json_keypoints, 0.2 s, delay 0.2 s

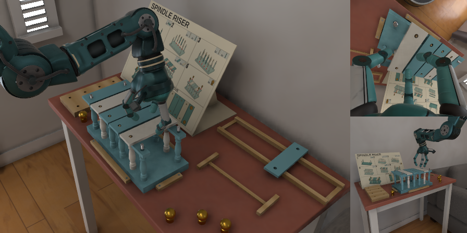R 512 28 172, -2 22 -97, -9 97 22, 56, tips 0 -50 153, 25 14 152, -25 15 153. Base. Camera 161 -638 763, 43 66 -62, 84 -54 1
{"arm": {"points": [514.7, 1.0, 289.3, 515.2, -9.0, 163.9, 508.5, 64.4, 180.8], "thumb": [0.0, -50.1, 152.8], "index": [24.9, 14.4, 152.3], "middle": [-25.5, 14.7, 152.8]}, "base": [0.0, 0.0, 0.000]}

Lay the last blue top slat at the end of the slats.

{"arm": {"points": [497.9, -45.8, 290.2, 498.9, -61.2, 165.3, 492.2, 12.7, 179.0], "thumb": [0.0, -50.3, 152.8], "index": [25.0, 14.4, 152.2], "middle": [-25.2, 15.0, 152.8]}}
